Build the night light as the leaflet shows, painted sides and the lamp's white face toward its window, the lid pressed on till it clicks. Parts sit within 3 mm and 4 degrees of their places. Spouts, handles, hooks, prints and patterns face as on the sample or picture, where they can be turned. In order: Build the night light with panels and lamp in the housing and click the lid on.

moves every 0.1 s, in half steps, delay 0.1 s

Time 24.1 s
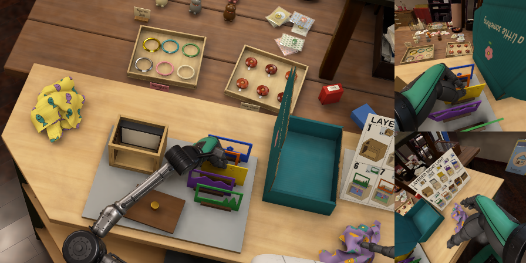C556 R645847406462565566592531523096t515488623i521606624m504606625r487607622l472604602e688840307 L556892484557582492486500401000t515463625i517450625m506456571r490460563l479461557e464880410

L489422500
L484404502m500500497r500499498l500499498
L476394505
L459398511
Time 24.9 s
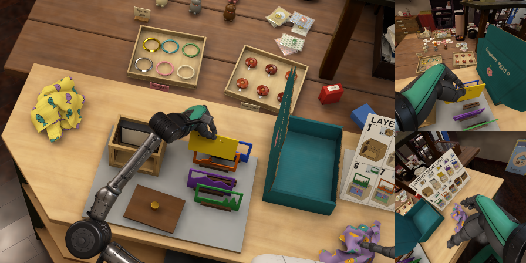C556 R645847406462565566592531523096t515488623i521606624m504606625r487607622l472604602e688840306 L542859488556582492486500401000t515462624i517448626m506456566r490459560l478460554e466868413

L394506539500500504500
L394506539500500504500
L394508539
L396508540500500504500
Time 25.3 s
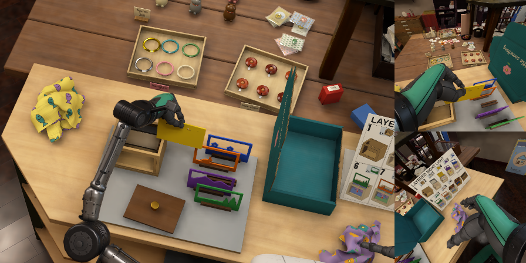C556 R645847406462565566592531523096t515488623i521606624m504606625r487607622l472604602e688840307 L520860497554584492486500401000t515462624i517448626m506456566r490459560l478460554e466870413

L402506536502500505500
L425504529
L451502518
L476502509
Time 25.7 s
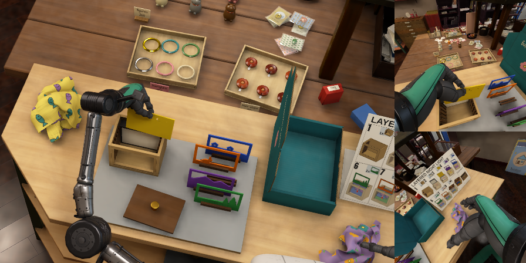C556 R645847406462565566592531523096t515488623i521606624m504606625r487607622l472604602e688840306 L498862505552585493486500401000t515462624i517448626m506456566r490459560l478460554e467866414

L489500504
hold
Le500506504
L500498500
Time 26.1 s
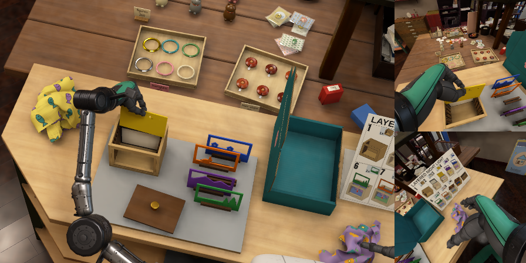C556 R645847406462565566592531523096t515488623i521606624m504606625r487607622l472604602e688840307 L496862506552585493486501401000t515462624i517448626m506456566r490459560l478460554e467866414

hold
hold
hold
L498500499
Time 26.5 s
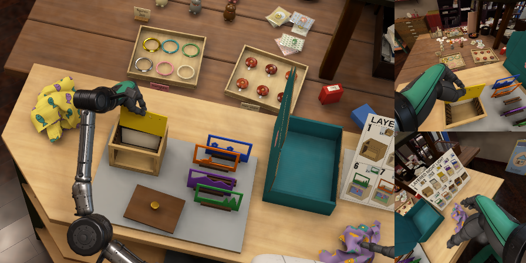C556 R645847406462565566592531523096t515488623i521606624m504606625r487607622l472604602e688840307 L496862506552585493486501401000t515462624i517448626m506456566r490459560l478460554e467866415

L496500500501498503500
L491502501501496503500
L488502502504494502500
L493504501
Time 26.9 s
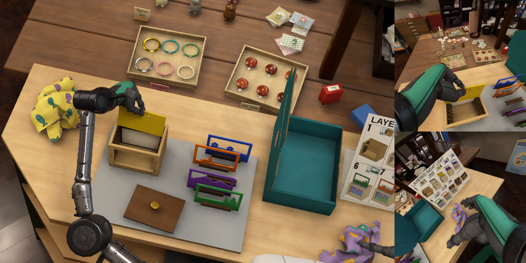C556 R645847406462565566592531523096t515488623i521606624m504606625r487607622l472604602e688840307 L495862506551586495488501401000t515462624i517448626m506456566r490459560l478460554e467867414

L498506499
L503508499
L505508498
L505508498
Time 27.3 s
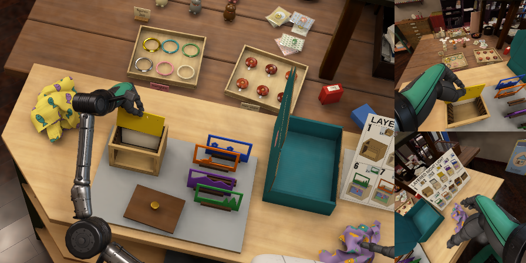C556 R645847406462565566592531523096t515488623i521606624m504606625r487607622l472604602e688840307 L495864507551586496489502401000t515462624i517448626m506456566r490459560l478460554e466869414

L503506499
L497508501499500497500
L495508502498500495500
L493510501499500493500
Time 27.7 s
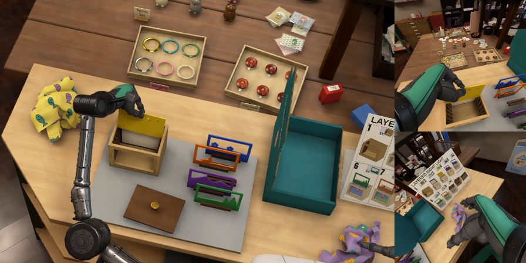C556 R645847406462565566592531523096t515488623i521606624m504606625r487607622l472604602e688840307 L495865506552585496489502401000t515462624i517448626m506456566r490459560l478460554e466870413

L493510501
L494510499500500496500
L496510500
L498512499499500497500
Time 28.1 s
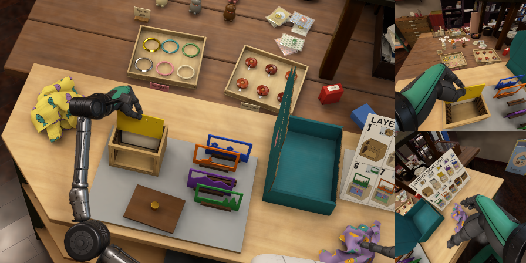C556 R645847406462565566592531523096t515488623i521606624m504606625r487607622l472604602e688840307 L494867507555583495489502401000t515462624i517448626m506456566r490459560l478460554e466871413

L498510499
L498508499
hold
L500500500
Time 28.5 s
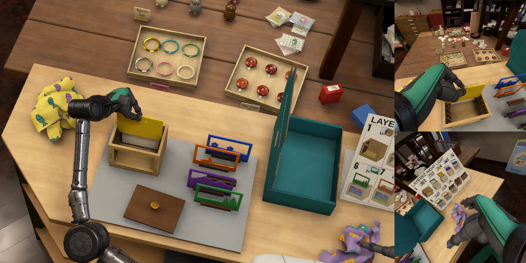C556 R645847406462565566592531523096t515488623i521606624m504606625r487607622l472604602e688840307 L493870507556583495489501401000t515462624i517448626m506456566r490459560l478460554e465873412

hold
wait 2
L500512500
L500528500
L500544500
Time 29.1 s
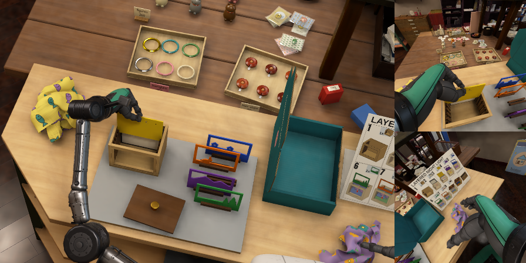C556 R645847406462565566592531523096t515488623i521606624m504606625r487607622l472604602e688840307 L493871507556583495489501401000t515462624i517448626m506456566r490459560l478460554e465873412

L500550500
L500554500
L500552500
L500544500
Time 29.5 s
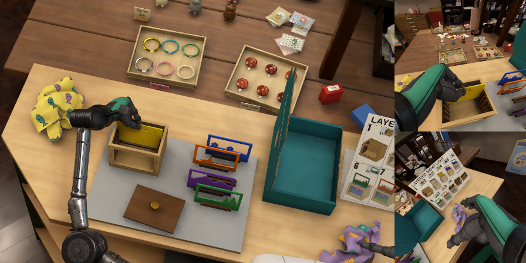C556 R645847406462565566592531523096t515488623i521606624m504606625r487607622l472604602e688840307 L493882507556583495489501401000t515462624i517448626m506456566r490459560l478460554e464879410

L501532498t501495498i501504498r500499499
L500518500t500498500i500501500r500499500
Lt500501500i500499500r500501500
Lt500502500r500501500
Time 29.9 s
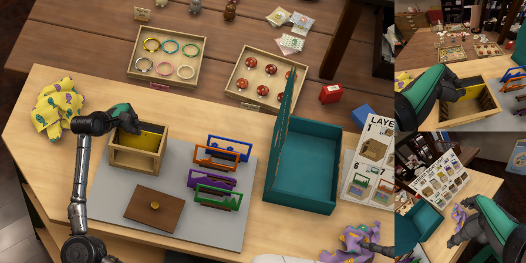C556 R645847406462565566592531523096t515488623i521606624m504606625r487607622l472604602e688840307 L493888507556583495489502401000t515463625i517448626m506456566r490458559l478460554e463883408

Lt500502500i500498500
Lt500502500i499497500
Lt500505500i499493500m500500501r500500501l500500501
Lt500504500i499493500m500501503r500500503l500500503
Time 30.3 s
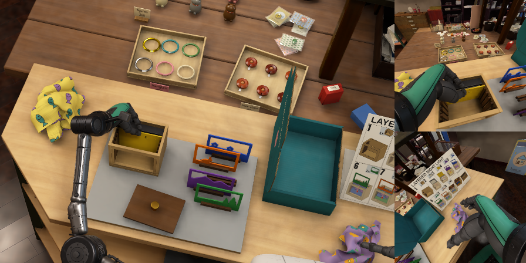C556 R645847406462565566592531523096t515488623i521606624m504606625r487607622l472604602e688840307 L493888507556583495489502401000t515465625i516446626m506456566r490459559l478460554e463883408

Lt500501500m500502504r500500504
Lm500501504r500500504l500500503
L501496498
L501480498m500500502r500500502l500500502
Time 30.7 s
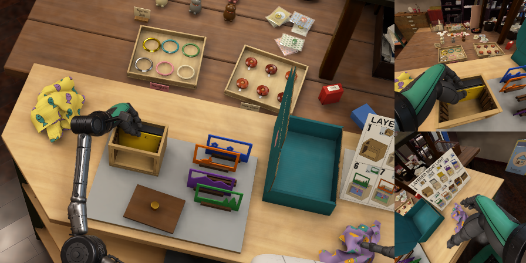C556 R645847406462565566592531523096t515488623i521606624m504606625r487607622l472604602e688840307 L493888507556583495489501401003t515467625i516440626m506458571r490460564l478460557e463883408

L503460499t500502500i500498500m500500502r500500502
L514448493501502498500t500503500i499497500m500499502
L530450485500502496500
L559472473498504490500m500499501l501501501
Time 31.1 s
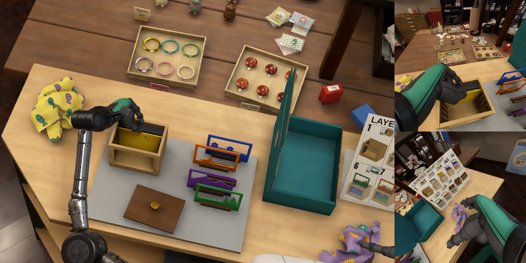C556 R645847406462565566592531523096t515488623i521606624m504606625r487607622l472604602e688840307 L495880506557582495488502401006t515469625i515438626m506457573r490460566l478460559e464880410

L584498462497506488500i500499500e493526482
L595514456497506486500e491532476
L596516454497506486500
L598514455497506486500
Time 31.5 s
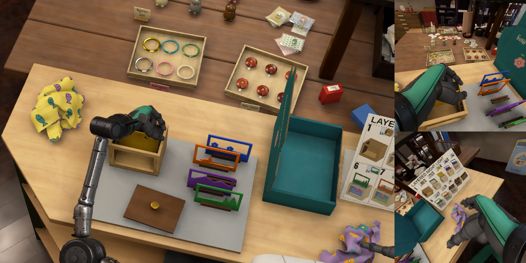C556 R645847406462565566592531523096t515488623i521606624m504606625r487607622l472604602e688840307 L513879498563577491485501401008t515470625i515436626m506456574r490460566l479461560e463884407

L598514455497508486500
L595516456497508486500
L590514458497506486500
L568510468497504488500
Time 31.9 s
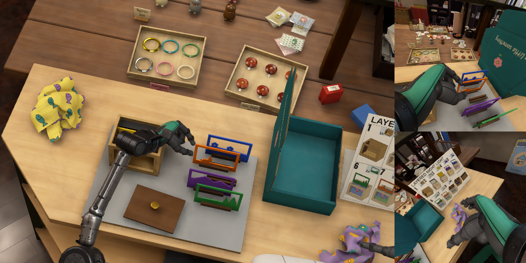C556 R645847406462565566592531523096t515488623i521606624m504606625r487607622l472604602e688840307 L533882488570571487480501402008t515470625i515436626m506456574r490460566l479461560e462889404

L544506480
L522504490499502497500
L509502495
L503500497
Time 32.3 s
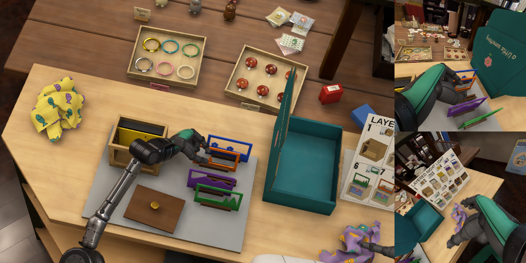C556 R645847406462565566592531523096t515488623i521606624m504606625r487607622l472604602e688840307 L542883484572567484479500402008t515470625i515436626m506456574r490460566l479461560e462891403

L501498498501500498500
L500498500
hold
hold
L505504489501498507500
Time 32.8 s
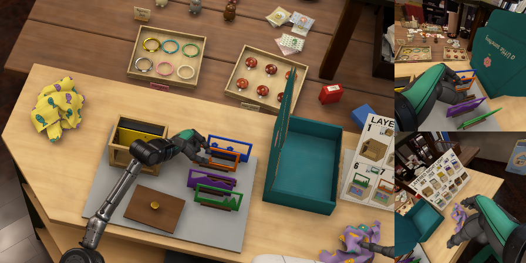C556 R645847406462565566592531523096t515488623i521606624m504606625r487607622l472604602e688840307 L542883484573567485479501402008t515470625i515436626m506456574r490460566l479461560e462891403

L511510474501496513500
L516516463502494520500
L518522462503492523500
L516524472502492520500
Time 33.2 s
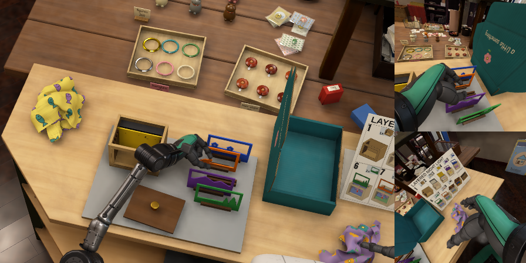C556 R645847406462565566592531523096t515488623i521606624m504606625r487607622l472604602e688840307 L544886480567573487481500402008t515470625i515436626m506456574r490460566l479461560e462892402

L513526484503494514500
L509526493502496512500
L508524497501498509500
hold
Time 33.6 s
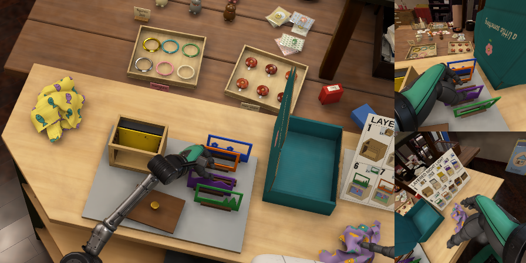C556 R645847406462565566592531523096t515488623i521606624m504606625r487607622l472604602e688840307 L546891476559581492486500401008t515470625i515436626m506456574r490460566l479461560e461892401

L501504498
Le499496497
Lt500494500i500506500
L500498500
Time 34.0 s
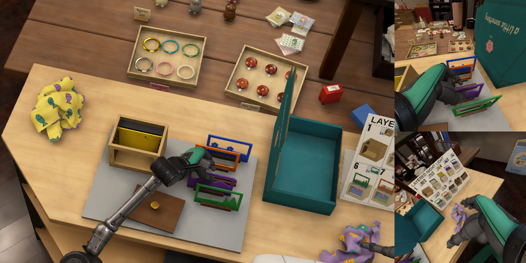C556 R645847406462565566592531523096t515488623i521606624m504606625r487607622l472604602e688840307 L547893475557582492486500401008t515470625i515436626m506456574r490460566l479461560e461892401

Lt500494500i501506500
Lt500494500i501507500
Lt500495500i501506500
Lt500494499i501506499
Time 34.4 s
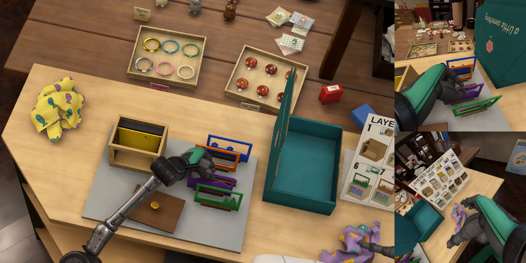C556 R645847406462565566592531523096t515488623i521606624m504606625r487607622l472604602e688840306 L547893476557582492486500401000t515463625i516443626m506456574r490460566l479461560e461892401

L500488500i501505499
L500470500t501493497i501508497m500500498r500500498l500500498
L498450499m500500497r500500497
L494434499t501493498i501509497m500500497l501500497
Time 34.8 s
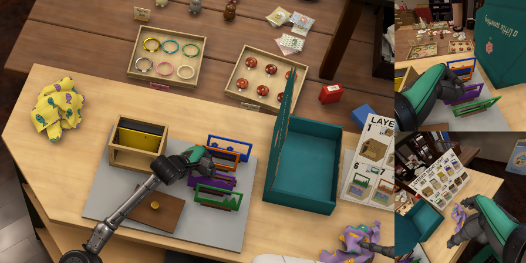C556 R645847406462565566592531523096t515488623i521606624m504606625r487607622l472604602e688840306 L547890476557582492486500401000t515461625i517446626m506456574r490460566l479461559e461890402

L488416502i501507498m500500497r500500497
L481402503m500500497r500500497l500500498
L473396506
L463398510m500500497r500499498l500499498
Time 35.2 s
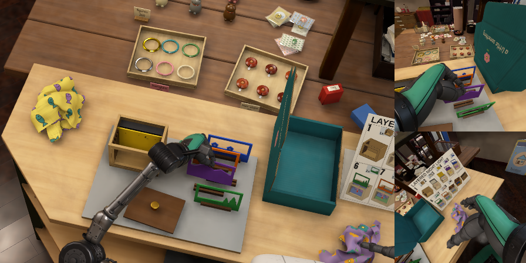C556 R645847406462565566592531523096t515488623i521606624m504606625r487607622l472604602e688840306 L544874476557582492486500401000t515461625i516447626m506456570r490460562l479461556e462883407

L447420523
L425456538501500503500
L409488550r499499499l500499499
L403504554500500504500
